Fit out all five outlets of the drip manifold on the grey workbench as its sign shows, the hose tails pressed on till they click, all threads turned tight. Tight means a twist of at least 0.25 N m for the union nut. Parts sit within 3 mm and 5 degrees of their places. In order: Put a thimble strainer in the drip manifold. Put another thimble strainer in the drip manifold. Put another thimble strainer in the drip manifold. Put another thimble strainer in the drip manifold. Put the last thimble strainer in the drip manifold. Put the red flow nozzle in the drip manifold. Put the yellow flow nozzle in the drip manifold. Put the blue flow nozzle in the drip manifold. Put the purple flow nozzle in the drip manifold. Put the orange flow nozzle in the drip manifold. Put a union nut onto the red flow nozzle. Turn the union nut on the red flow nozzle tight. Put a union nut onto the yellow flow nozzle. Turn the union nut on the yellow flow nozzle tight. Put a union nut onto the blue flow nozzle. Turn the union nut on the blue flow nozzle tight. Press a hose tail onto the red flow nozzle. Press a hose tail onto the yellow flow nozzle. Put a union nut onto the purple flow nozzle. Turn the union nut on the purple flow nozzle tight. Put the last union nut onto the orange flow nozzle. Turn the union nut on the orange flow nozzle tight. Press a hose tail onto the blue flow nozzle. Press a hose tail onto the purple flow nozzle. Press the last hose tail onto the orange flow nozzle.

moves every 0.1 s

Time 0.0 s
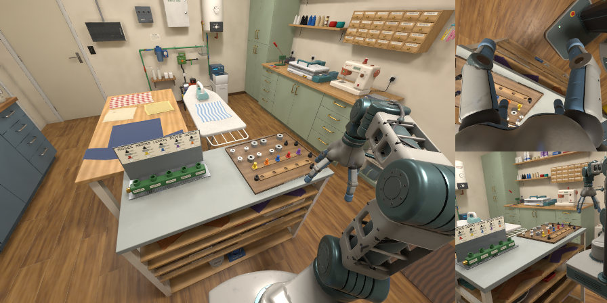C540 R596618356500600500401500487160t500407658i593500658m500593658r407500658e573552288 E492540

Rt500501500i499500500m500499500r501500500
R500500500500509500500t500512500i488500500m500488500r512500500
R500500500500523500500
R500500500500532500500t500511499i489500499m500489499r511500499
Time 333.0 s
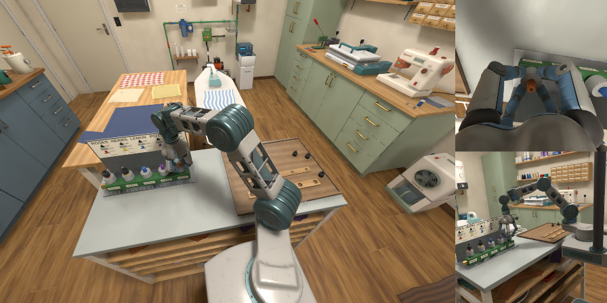C546 R444651376500600500415500552035t500473657i527500656m500527657r473500657e501566336 E487546

R500500500500557500500m502477489r521501490
R500500500500557500500m502477489
R500500500500556500500m502477489
R500500500500556500500m502477489
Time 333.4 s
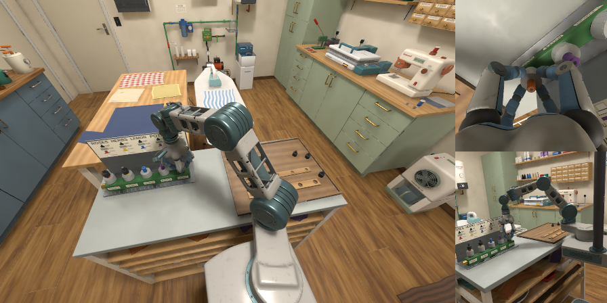C546 R444651376500600500479500598035t500473657i527500656m500527657r473500657e500565335 E487546

R501500500500556500500m502477489e501500500
R501500500500557500500m502477489
R501500500500557500500m502477489
R501500500500556500500m502477489
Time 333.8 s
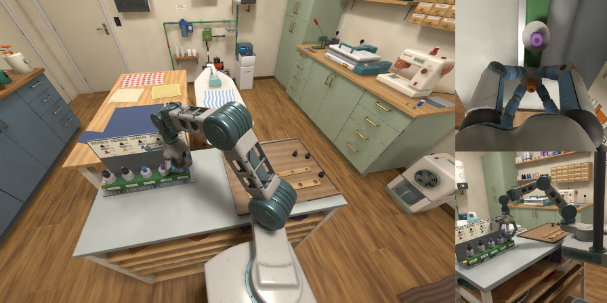C546 R444651376500600500557500582035t500473657i527500656m500527657r473500657e500564335 E487546

R501500500500556500500t500507497i489500495m501488495r511500495
R501500500500557500500t500500501i501500500m500501500r501500500
R501500500500545500500t500498500i502500500m500502500r498500500
R501500500500522500500t500496500i504500500m500504500r496500500
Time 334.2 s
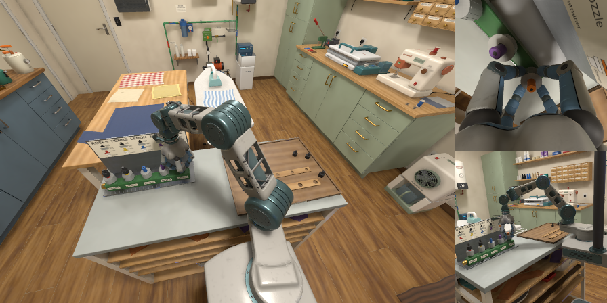C546 R444651376500600500596500527040t500471658i530500657m500530657r471500657e499563335 E487546

R501501500500493500500
R500500500500466500500
R499500500500449500500t500498500
R500500500500443500500m500501500r499500500e504505502
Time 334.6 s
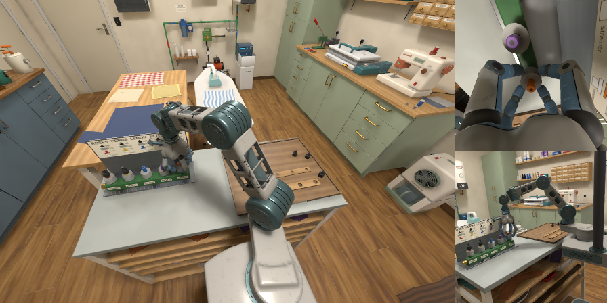C546 R444652376500600500571500570045t500468657i532500657m500532657r468500657e499563335 E487546

R500500500500443500500i501500500r499500500
R501500500500443500500t500499500r499500500
R500500500500442500500i501500501m500501500r499500500
R499500500500442500500
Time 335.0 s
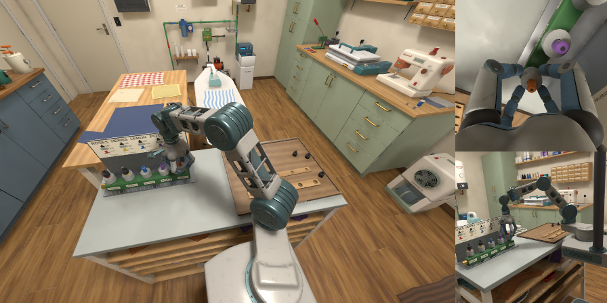C546 R445652376500600500506500600047t500467657i533500657m500533657r467500657e500565335 E487546

R500499500500442500500
R500500500500442500500
R500500500500442500500
R500500500500442500500
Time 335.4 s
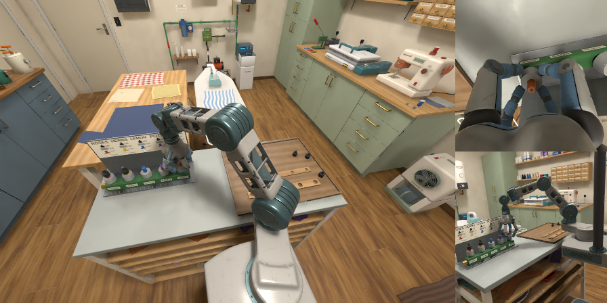C546 R444652376500600500423500564048t500467657i533500658m500533657r467500657e501565335 E487546

R500500500500442500500e502505502
R500500500500443499500
R501500500500443499500
R500500500500442500500
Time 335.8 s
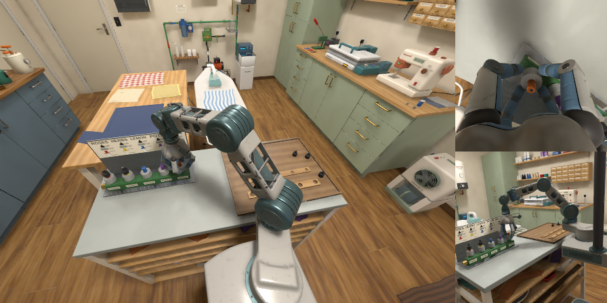C546 R444652376500600500400500497048t500467657i533500658m500533657r467500657e501567336 E487546

R500500500500442500500
R500500500500442500500
R500500500500442500500
R500500500500442500500
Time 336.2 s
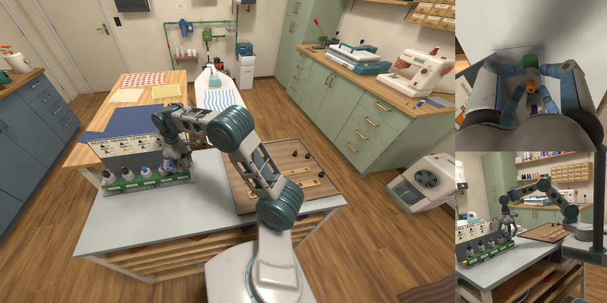C546 R445652376500600500444500417048t500467657i533500658m500533657r467500657e501567336 E487546

R500499500500443500500t500505500i495500500m500496500r504500500e503505500
R500500500500443500500
R500500500500455500500t500505500i495500500r504500500
R500500500500477500500t500505500i495500500m500496500r504500500
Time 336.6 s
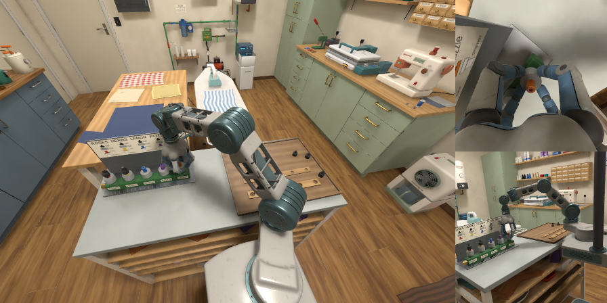C546 R444652376500600500507500400040t500471658i529500658m500530657r470500657e502569336 E487546

Rt500502500i495500500m500496500r499500500
Rt500503498i494500497m500495498r505500498
Rt500509495i486500493m500487494r514500494
Rt500515493i478500489m500480490r523500490
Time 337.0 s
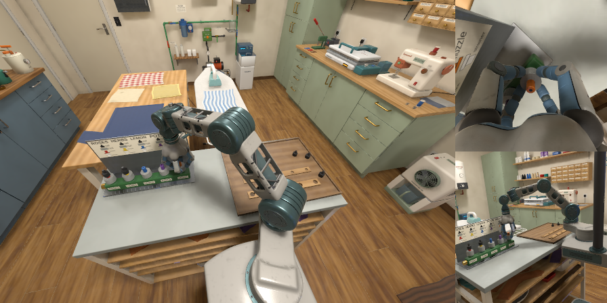C546 R445652376500600500512500401036t500473657i527500657m500528657r471500657e502569336 E487546

Ri478500489m500479490r523500490
R500499500501504500500r522500490
R500499500501523500500
R500499500500544500500
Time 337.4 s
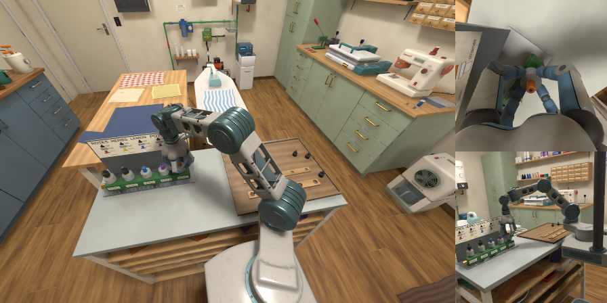C546 R444652376500600500491500400035t500473657i526500657m500528656r472500657e502568336 E487546

R500499500500555500500
R500499500500558500500
R500499500500558500500
R500499500500558500500
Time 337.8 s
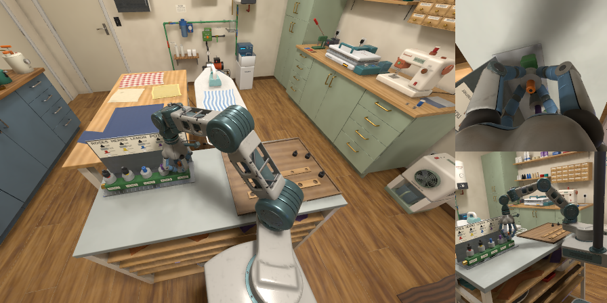C546 R444652376500600500421500439035t500473656i526500657m500528656r472500657e501567336 E487546

R500499500500558500500e501500500
R500499500500558500500
R500499501500558500500
R500499501500558500500
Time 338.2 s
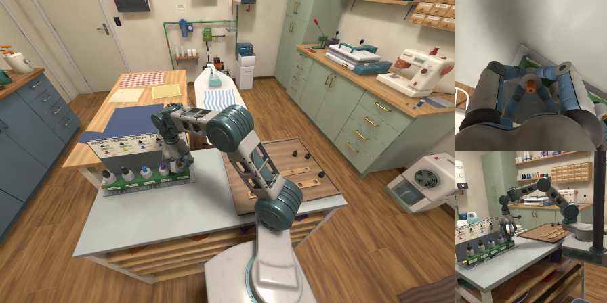C546 R444652376500600500400500508035t500473657i526500657m500528656r472500657e501567336 E487546

R500499501500558500500
R501499501500558500500
R501499500500558500500
R501499500500558500500e500500500
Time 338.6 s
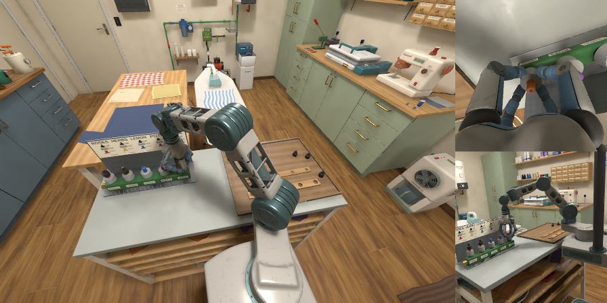C546 R444652376500600500447500585035t500473657i526500657m500528656r472500657e500565336 E487546

R501499500500558500500
R501499500500558500500
R501499500500558500500
R501499500500558500500
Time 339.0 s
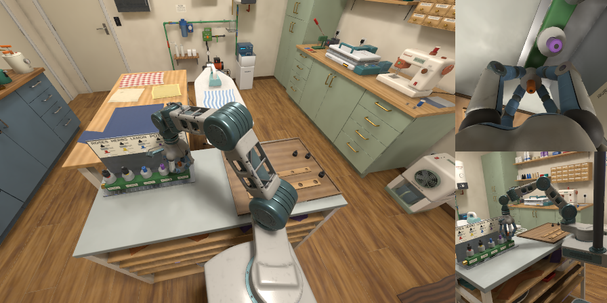C546 R444652376500600500528500596035t500473657i526500657m500528656r472500657e500564335 E487546

R501499500500558500500
R501499500500558500500t500510496i483500492m500485493r516500493
R501499500500557500500t500503499i494500498m500495498r506500498e500499500
R501499500500554500500t500499500i501500500m500501500r499500500
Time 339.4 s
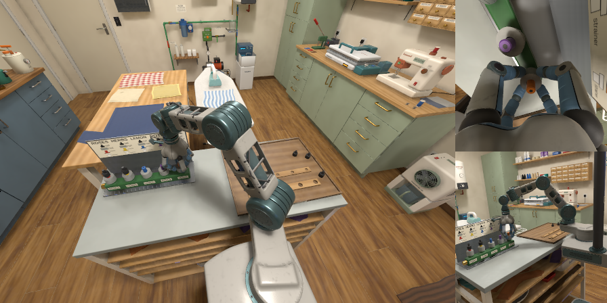C546 R444652376500600500584500554036t500473657i527500657m500528656r472500657e499564335 E487546

R501499499500534500500t500497500i503500500m500503500r497500500
R501500499500509500500t500497500i503500500m500503500r497500500
R501500500500479500500
R500500500500456500500m500501500r499500500
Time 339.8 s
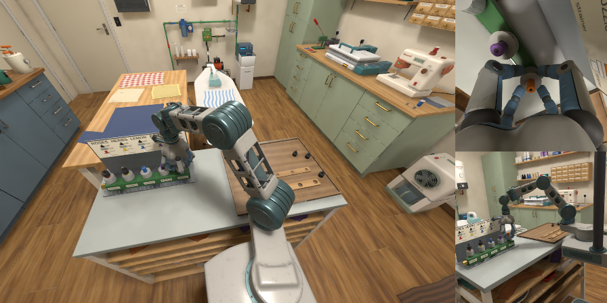C546 R444652376500600500589500546043t500469657i530500657m500531657r468500657e499563335 E487546

R500500500500445500500
R500500500500442500500i502500500
R500500500500442500500t500499500m500501500r499500500
R500500500500442500500i502500500
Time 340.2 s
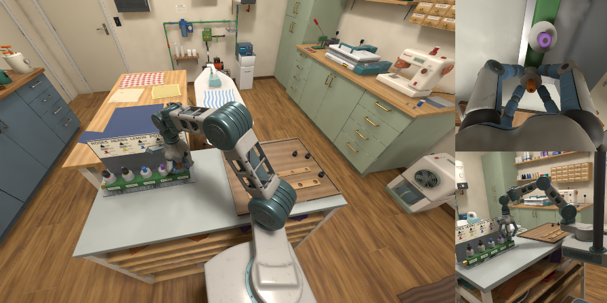C546 R444652376500600500527500596044t500468657i532500657m500532657r468500657e499564335 E487546

R500499500500442500500t500498501m500502501
R500499500500442500500i501500500e503505502
R500500500500443500500t500499500r499500500
R500501500500443500500
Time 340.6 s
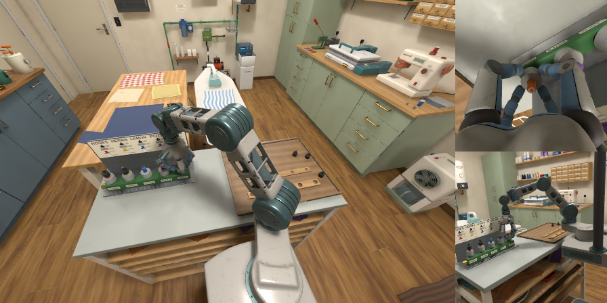C546 R444652376500600500447500585047t500467658i533500658m500533658r467500657e500566336 E487546

R500500500500442500500
R500500500500442500500
R500500500500442500500
R500500500500442500500
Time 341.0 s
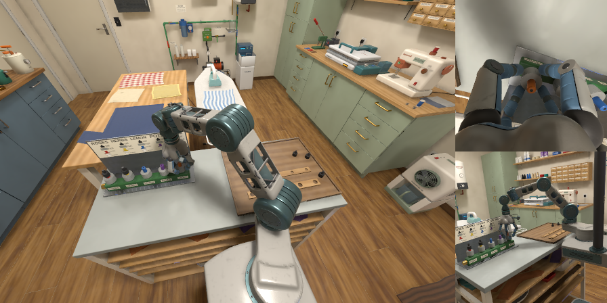C546 R444652376500600500401500517047t500467657i533500658m500533658r467500657e501566336 E487546

R500500500500442499500
R500499500501443500500
R500500500501443500500e503504499
R501500500500442500500
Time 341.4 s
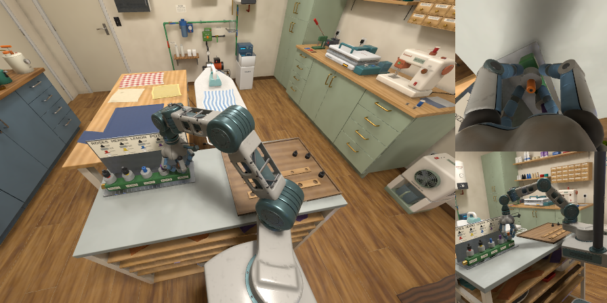C546 R444652376500600500415500447047t500467657i533500658m500533658r467500657e502567336 E487546

R501500500500442500500
R499500500500442500500t500504500i495500500m500495500r504500500
R499500499500442500500
R500500500500446500500t500504500i495500500m500495500
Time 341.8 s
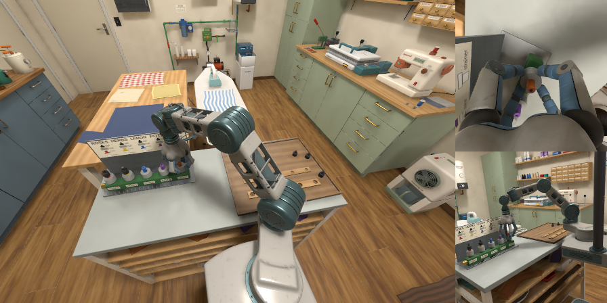C546 R444652376500600500492500400041t500470657i530500658m500530658r470500657e502568336 E487546

R501500500500466500500t500504500i495500500m500495500r504500500
Rt500499500i500500499m500499500r504500500
Rt500501500i498500499m500498499r501500500
Rt500506498i490500496m500490496r509500497
Rt500511495i483500493m500483492r515500493
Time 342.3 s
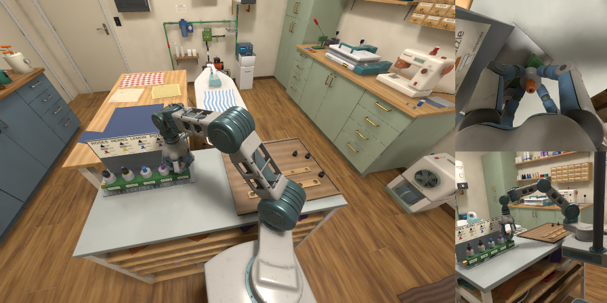C546 R444652376500600500512500401036t500472657i527500657m500527657r472500657e502568336 E487546

R500499500i483500493m500483493r516500493
hold
R500499500501512500500t500510496
R500499500501535500500i483500493m500483493r516500493
R500499500500551500500t500511496i482500492m500482492r517500492e500500500
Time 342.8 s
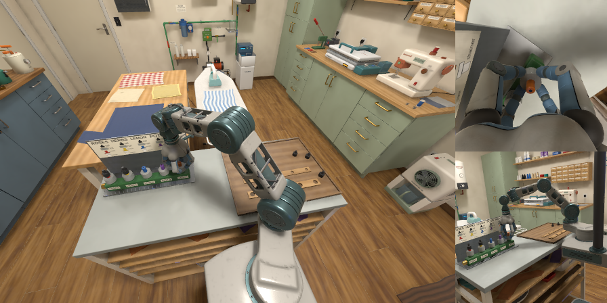C546 R444652376500600500490500400035t500472656i526500657m500527657r472500657e502568336 E487546

R500499500500557500500t500512495i480500491m500480491r520500491
R500499500500558500500t500513495i478500490m500478490r521500490
R500499500500558500500m500478489
R500499501500558500500
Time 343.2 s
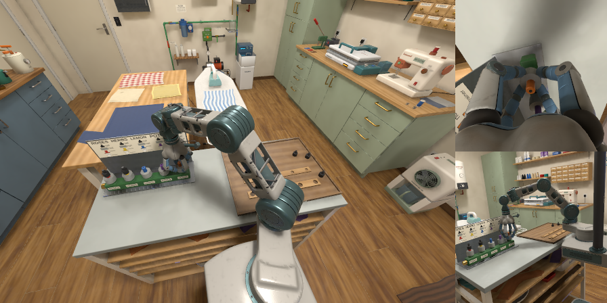C546 R444652376500600500420500439035t500473656i526500657m500527657r472500657e501567336 E487546

R500499501500558500500
R501499501500558500500e501500500
R501499500500558500500
R501499500500558500500
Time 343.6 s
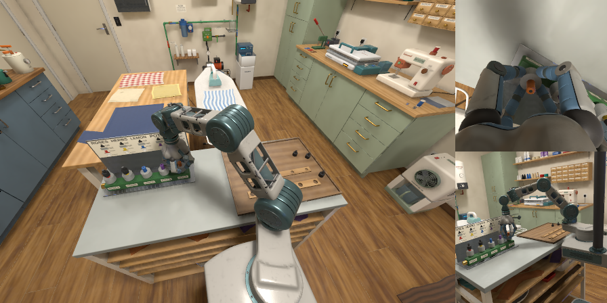C546 R444652376500600500400500508035t500473656i526500657m500527657r472500657e501566336 E487546

R501499500500558500500
R501499500500558500500
R501499500500558500500
R501499500500558500500
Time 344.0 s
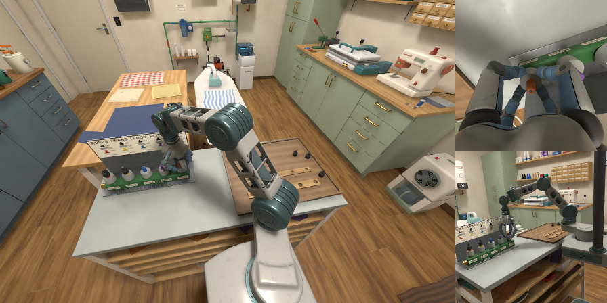C546 R444652376500600500439500579035t500473657i526500657m500527657r472500657e500565335 E487546

R501499500500558500500e500500500
R501499500500558500500
R501499500500557500500
R501499500500557500500
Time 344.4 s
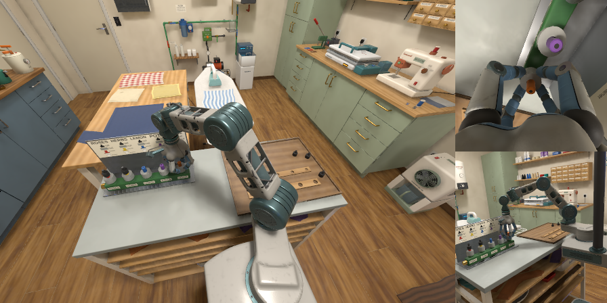C546 R444652376500600500517500598035t500473657i526500657m500527657r472500657e500565335 E487546

R501499500500558500500
R501499499500558500500t500507497i488500495m500489495r511500495
R501499499500558500500t500501500i500500499m500501500r499500500
R501499499500545500500t500498500i502500500m500502500r498500500
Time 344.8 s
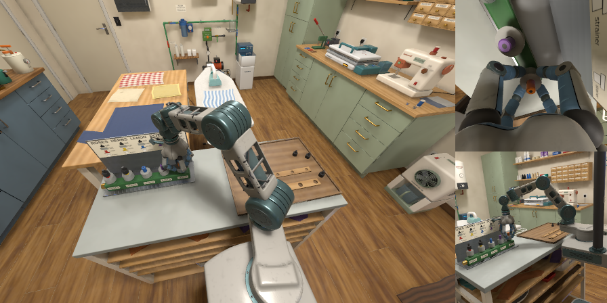C546 R444652376500600500590500544036t500472657i527500657m500527657r472500657e499563335 E487546

R501499500500523500500t500496500i504500500m500504500r496500500
R501499500500494500500e503503502
R500500500500466500500
R500500500500449500500i502500500m500502500
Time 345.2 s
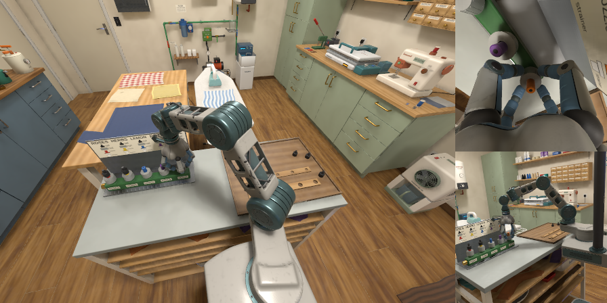C546 R444652376500600500589500545044t500468657i531500657m500531657r468500657e499564335 E487546

R499500499500443500500t500499500i502500500m500502500r499500500
R499500500500442500500
R501500500500442500500
R501500500500442500500i501500500
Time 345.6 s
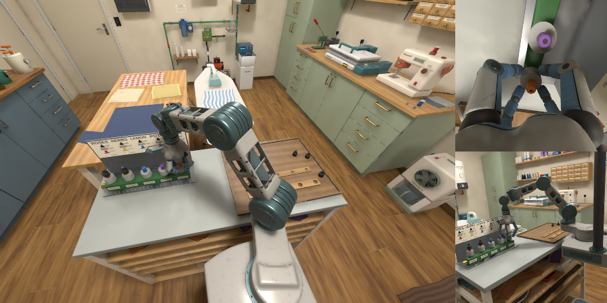C546 R444652376500600500527500596046t500467657i533500657m500533657r467500657e500564335 E487546

R500500500500442500500
R500500500500442499500
R500500500500442499500
R500500500500442500500e503505502
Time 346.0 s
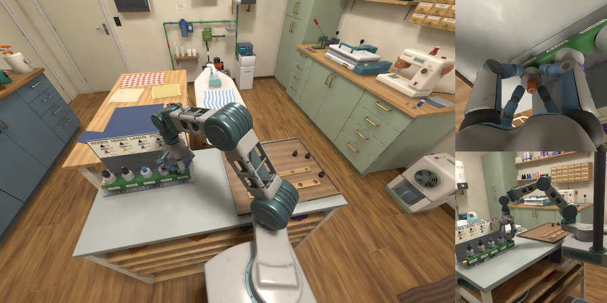C546 R444652376500600500455500590047t500467657i533500657m500533657r467500657e500565335 E487546

R500500500500442500500
R500499500500443500500
R500500500500443500500
R500500500500442500500
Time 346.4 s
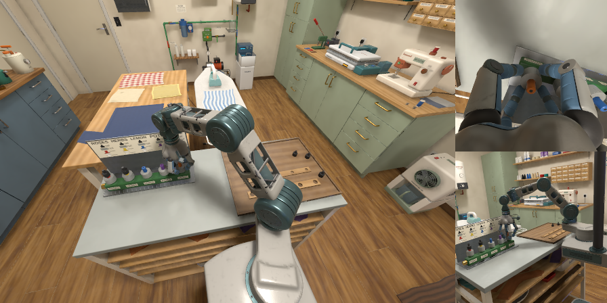C546 R445652376500600500402500517047t500467657i533500657m500533657r467500657e501567336 E487546

R501500500500442500500
R500500500500442499500
R499500500500442499500
R500500500500443500500e503504500
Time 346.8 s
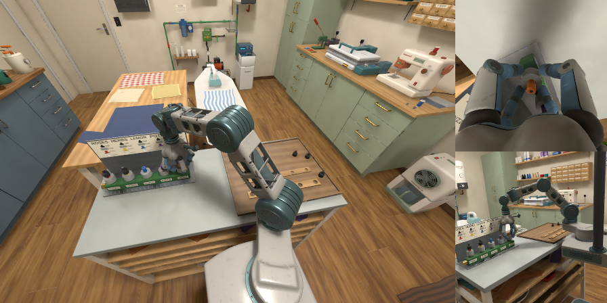C546 R444652376500600500421500438047t500467657i533500657m500533657r467500657e501567336 E487546

R500500500500443500500
R501500500500442500500t500503500i496500500m500496500r504500500
R499499500500442500500
R500500500500455500500i496500500m500496500
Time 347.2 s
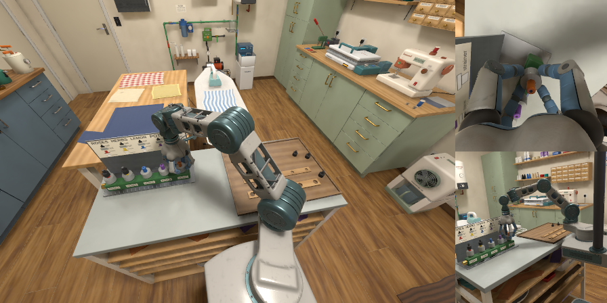C546 R444652376500600500493500400042t500469657i531500657m500531657r470500657e502568336 E487546

R501500500500478500500t500503500i496500500m500496500r504500500
Rt500503500i496500500m500501500r499500500
Rt500499501i499500500m500499500r500500501
Rt500504499i492500497m500491497r509500497
Rt500509496i484500493m500481493r518500493
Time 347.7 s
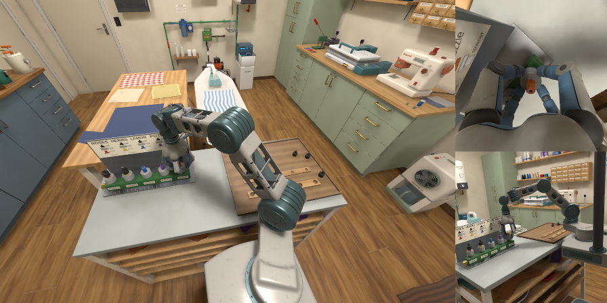C546 R444652376500600500512500401038t500471657i528500657m500529657r471500658e502568336 E487546

Rm500483493
R500500500500504500500
R500499500500523500500i486500494
R500499500501544500500
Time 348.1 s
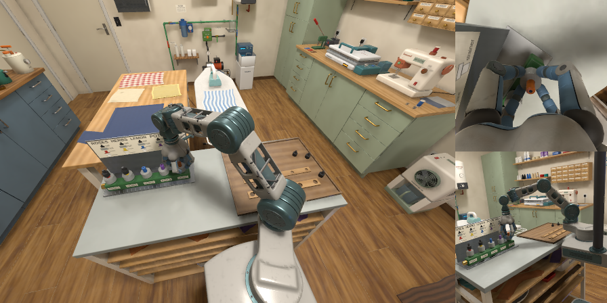C546 R445652376500600500490500400037t500472656i527500657m500528657r471500657e502568336 E487546

R500499500501555500500t500510496i484500493m500483492r518500492e500500499
R500499500500557500500t500511495i482500491m500481491r520500490
R500499500500558501500t500512494i479500490m500478489r523500489
R500499501500558500500
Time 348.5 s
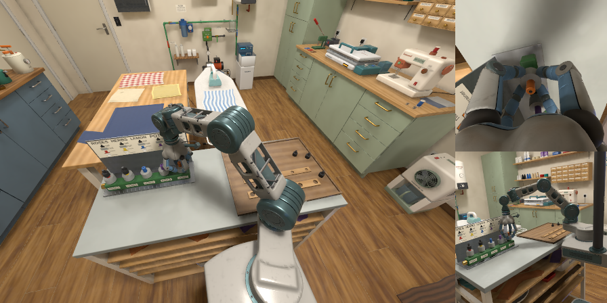C546 R445652376500600500420500440036t500472656i527500657m500527657r472500657e502568336 E487546

R500499501500558500500t500512495m499479490
R500499501500558500500m499479490
R501499500500558500500
R501499501500558500500e500500500
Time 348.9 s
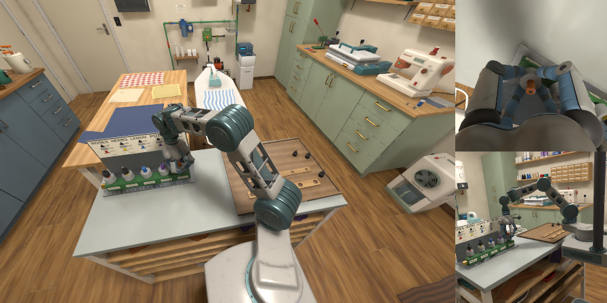C546 R444653376500600500402500518036t500472656i527500657m500527657r472500657e501566336 E487546

R501499501500558500500
R501499500500558500500
R501499500500558500500
R501499500500558500500
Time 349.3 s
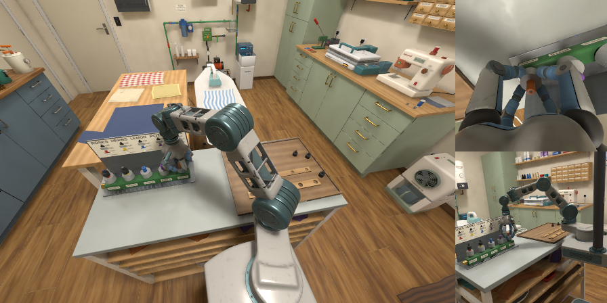C546 R444652376500600501447499585036t500472656i527500657m500527657r472500657e501565335 E487546

R501499500500558500500
R501499500499558500500
R501499500499558500500e500500501
R501499500500558500500
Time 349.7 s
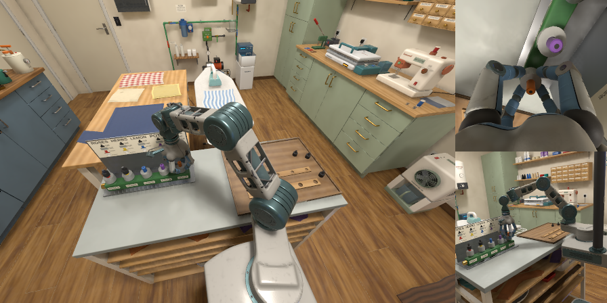C546 R444652376500600500528500596036t500472656i527500657m500527657r472500657e500565335 E487546

R501499500500557500500
R501499499500557500500t500509496i485500493m499484493r517500492
R501499499500558500500t500503499i495500498m500494498r506500498
R501499499500554500500t500499500i501500500m500501500r499500500
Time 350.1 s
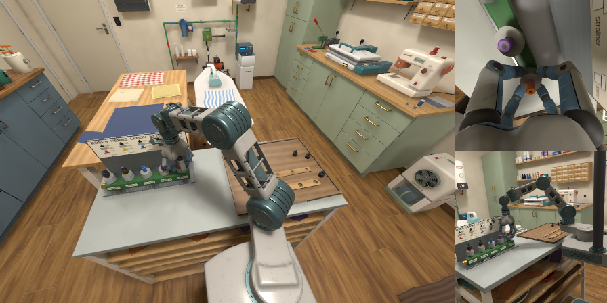C546 R444652376500600500589500545038t500471656i528500657m500528657r471500657e499563335 E487546

R501499499500534500500t500497500i503500500m500503500r497500500
R501499500500509500500
R500500500500479500500
R500500500500456500500
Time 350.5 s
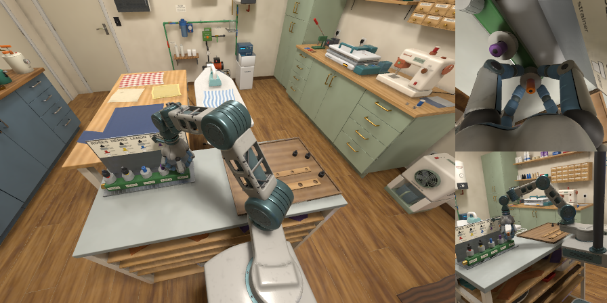C546 R444652376500600500593500538043t500469656i530500657m500530657r469500657e499563335 E487546

R500500500500445500500e504505503
R500500500500443500500i502500500m500502500r499500500
R500500500500442500500t500499501r498500500
R499500499500442500500m500502500
